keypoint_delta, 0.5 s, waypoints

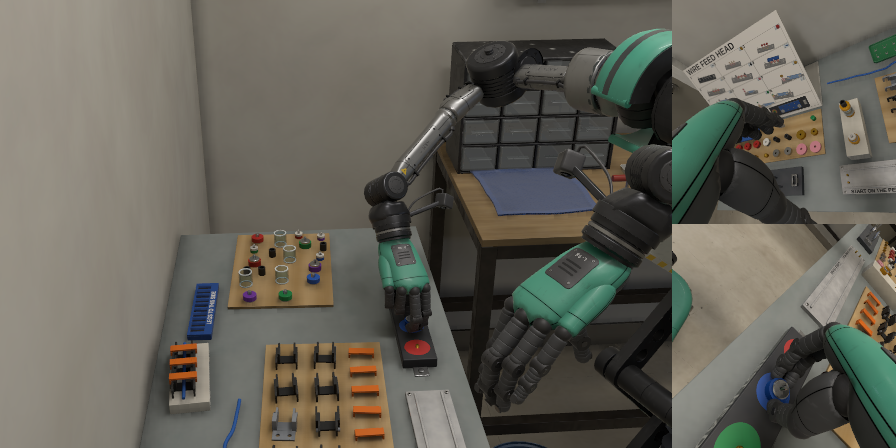R 124 795 1168, 0 100 1, 27 1 -96, 17, tips 14 31 124, 23 63 125, 6 62 125, -11 42 56, -22 42 51. L 195 506 655, 0 100 0, 90 0 44, 96, tips 15 12 123, 21 -106 124, 4 -106 125, -13 -107 122, -28 -104 102. Base. Camera 827, 0 47 89, 100 0 0

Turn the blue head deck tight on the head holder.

R501499502515501482482500510t503516495i499492497m500492497r501500500l500500500 L500500501500500498500500498 B500500500
